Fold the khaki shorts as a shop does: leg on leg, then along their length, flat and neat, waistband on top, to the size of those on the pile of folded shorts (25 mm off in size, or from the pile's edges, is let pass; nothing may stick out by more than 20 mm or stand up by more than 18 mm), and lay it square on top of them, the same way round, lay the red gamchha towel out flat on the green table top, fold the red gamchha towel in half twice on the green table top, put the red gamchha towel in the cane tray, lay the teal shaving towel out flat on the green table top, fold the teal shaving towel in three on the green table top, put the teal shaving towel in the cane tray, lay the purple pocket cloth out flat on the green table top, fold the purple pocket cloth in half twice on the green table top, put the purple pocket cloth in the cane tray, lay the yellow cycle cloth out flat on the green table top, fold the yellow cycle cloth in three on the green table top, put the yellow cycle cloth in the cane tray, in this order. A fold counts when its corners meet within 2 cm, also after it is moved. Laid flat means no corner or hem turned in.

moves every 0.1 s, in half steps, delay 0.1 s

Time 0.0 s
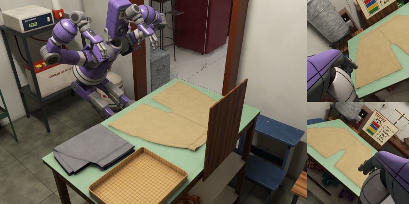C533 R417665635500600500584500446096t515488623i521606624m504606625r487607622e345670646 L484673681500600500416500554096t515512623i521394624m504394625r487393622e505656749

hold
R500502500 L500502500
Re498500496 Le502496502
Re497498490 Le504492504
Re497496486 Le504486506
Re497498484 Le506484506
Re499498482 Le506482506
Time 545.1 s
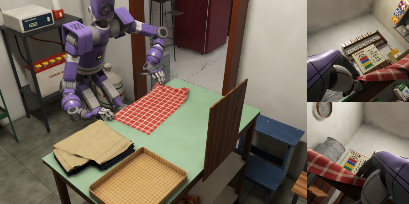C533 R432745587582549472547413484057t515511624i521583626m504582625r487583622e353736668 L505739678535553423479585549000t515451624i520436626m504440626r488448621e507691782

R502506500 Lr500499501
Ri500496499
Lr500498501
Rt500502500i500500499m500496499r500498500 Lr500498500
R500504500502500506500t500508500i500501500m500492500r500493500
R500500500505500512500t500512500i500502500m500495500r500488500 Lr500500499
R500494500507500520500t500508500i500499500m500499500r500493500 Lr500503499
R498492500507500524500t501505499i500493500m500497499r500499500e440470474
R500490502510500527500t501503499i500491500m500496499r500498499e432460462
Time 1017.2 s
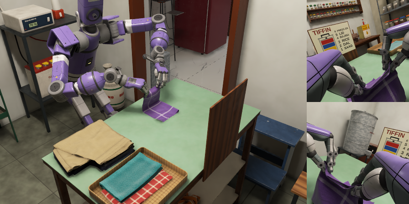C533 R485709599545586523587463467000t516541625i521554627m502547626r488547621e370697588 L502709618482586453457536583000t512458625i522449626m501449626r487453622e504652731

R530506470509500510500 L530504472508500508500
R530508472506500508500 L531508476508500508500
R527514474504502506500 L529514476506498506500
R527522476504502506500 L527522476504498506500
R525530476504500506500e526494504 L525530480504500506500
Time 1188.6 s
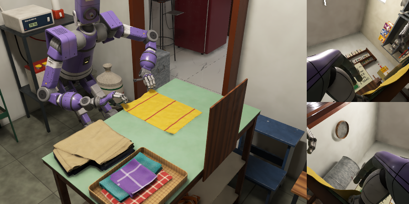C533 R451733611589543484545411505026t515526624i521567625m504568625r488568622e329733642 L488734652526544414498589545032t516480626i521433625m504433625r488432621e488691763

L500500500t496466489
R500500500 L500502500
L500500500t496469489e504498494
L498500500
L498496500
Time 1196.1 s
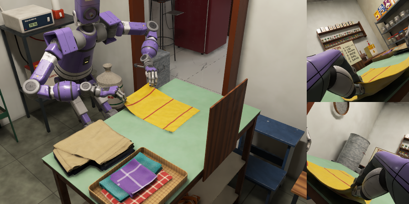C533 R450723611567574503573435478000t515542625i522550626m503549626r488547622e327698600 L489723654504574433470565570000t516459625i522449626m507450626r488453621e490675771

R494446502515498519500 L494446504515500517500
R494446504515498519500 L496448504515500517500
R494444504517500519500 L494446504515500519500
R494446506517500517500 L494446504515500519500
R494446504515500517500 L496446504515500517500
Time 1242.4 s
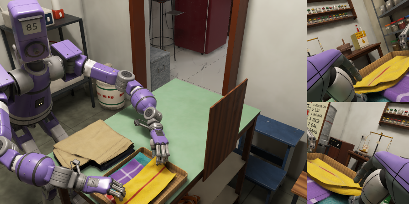C533 R458724440555582513582450472029t515525624i521569625m504568625r487569621e342693466 L496724483494582443462551577028t515475624i521432625m504432625r488432622e457685595

R475486510502500502500 L485486525
R475484510502500502500 L489484523502500502500
R477482509502500502500 L489482521502500502500
R479480509502498502500e475478485 L487478519
R479478509502498504500e475476487 L489478521502502502500
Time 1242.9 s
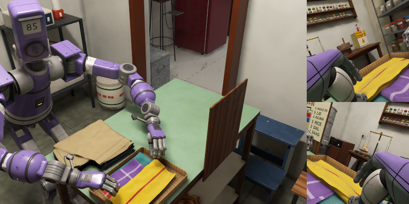C533 R451720443554583515582451470029t515525624i521569625m504568625r487569621e334689463 L492720489492583444461549578028t515475624i521432625m504432625r488432622e460678603

R480476507e479480489 L491476517502502504500
R484476507502500502500 L491476515502500504500
R486474507504500502500 L491474513502500504500
R488472505504500504500 L493470512502500502500e505458512
R490470505 L493470510504500502500e503458510
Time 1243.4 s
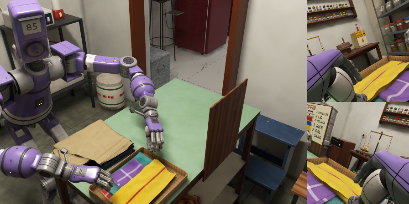C533 R447714445552584517583454470029t515525624i521569625m504568625r487569621e329684460 L490714493490583446460546579028t515475624i521432625m504432625r488432622e461670607

R490470505502500504500 L494470508504500502500e501464510
R490470503 L494472506502500504500e500474506
R492472504502500502500 L494472506e500474506
R494470504502500502500 L496470506502500502500
R494468504502500502500 L496468506502500502500
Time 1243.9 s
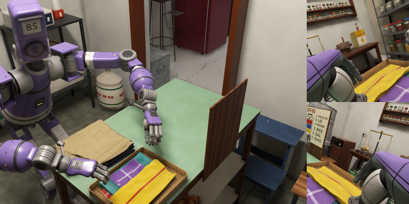C533 R444707446550584518584456469029t515525624i521569625m504568625r487569621e327680459 L488707495488584448459544580028t515475624i521432625m504432625r488432622e461662609

R494468502502500502500 L496468504
R496472502502500502500 L498470504502500502500
R498474502 L498476502
R500482502 L498482502
R500490500500500502500 L498490500
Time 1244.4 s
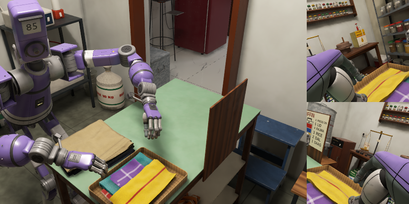C533 R443699446549585519585458468029t515525624i521569625m504568625r487569621e326677459 L488700497487585449458542581028t515475624i521432625m504432625r488432622e461657610

L500496500
R500500500
hold
hold
hold
R494498498t500494500i500506500m500506500r500506500 L500498504t500506500i500495500m500494500r500494500
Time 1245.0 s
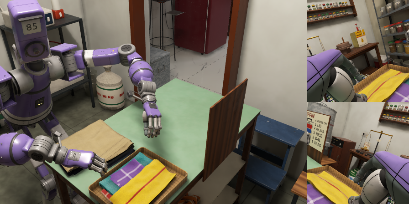C533 R443699447549585519585459468029t515525624i521569625m504568625r487569621e327677459 L488699497487585449458542581028t515475624i521432625m504432625r488432622e461657610

R488496497t500489500i500511500m500512500r500512500 L501496510t500511500i500489500m500489500r500488500
R482492495t500484500i500516500m500516500r500516500 L503492520t500516500i500484500m500484500r500487500
R478490493t500482500i500518500m500518500r500518500 L503490524t500518500i500482500m500483500r500485500
R475490491t500482500i500518500m500518500r500518500 L506490528t500519500i500482500m500482500r500483500
R474490494t500482500i500518500m500518500r500515500 L504490526t500519500i500482500m500482500r500481500
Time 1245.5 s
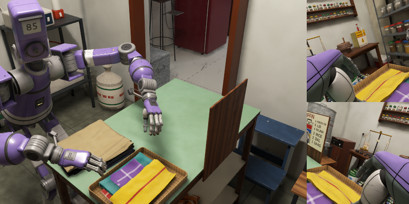C533 R439697445549585519585459468071t515504625i521591626m504590626r487591622e322676458 L488697501487585449458542581070t515495625i521410626m504410625r488412622e460657615

R473492492t500485499i500511500m500514500r500513500 L504492528t500515499i500486499m500485500r500483500
R474492494i500505500r500509500 L504492528
R474492494i500502499 L504490528
R474492494 L504490526
R473492492 L504492526
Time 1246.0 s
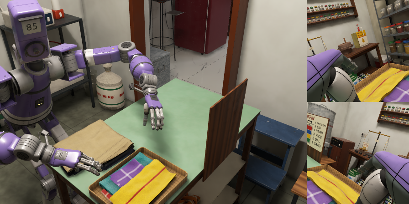C533 R432694443549585519585458468096t515489624i521600626m504604626r487605622e316675458 L489694508487585449458542581096t515510624i521397625m504396626r488395622e459657621

R473492492i500504499 L504494528
R474492494 L504494528
R474492494 L504492528
R474492494e474492502 L504492528
R473494492e474490502 L504492528
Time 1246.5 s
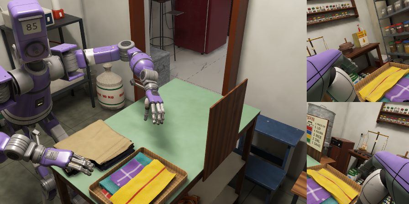C533 R425693442549585519585459468096t515489623i521604625m504604626r487605622e310674458 L490693516487585449458542581096t515510624i521397625m504396625r488395622e458658628

R474492494 L504494526e495498520
R474494494 L504494528e495498520
R474494494 L502494528e493500520
R473496492 L504496528e493504520
R473494492 L504492528e493504520
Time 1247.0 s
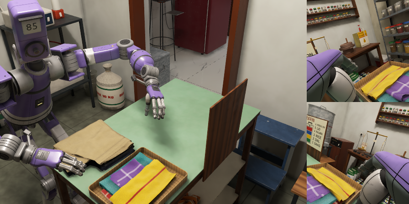C533 R418691440549585519585459468096t515489623i521604625m504604626r487605622e304672459 L491691523487585449458542581096t515510624i521397625m504396625r488395622e456658634

R474494494 L504494528e493504518
R478496495 L503496522e493502516
R484496495 L503498516e495500510
R492500496 L500498508
hold
